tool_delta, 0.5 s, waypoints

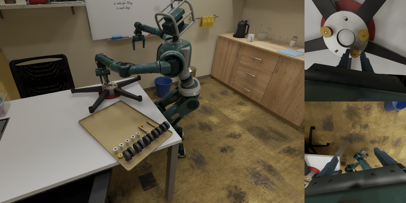R -138 501 1717, -1 100 0, 76 1 66, 110. L -397 645 1245, 0 100 0, -97 0 -25, 33. Base. Camera 733, 0 56 83, 100 1 0

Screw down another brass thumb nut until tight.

R500500500 L499500500500500635487 B500500500
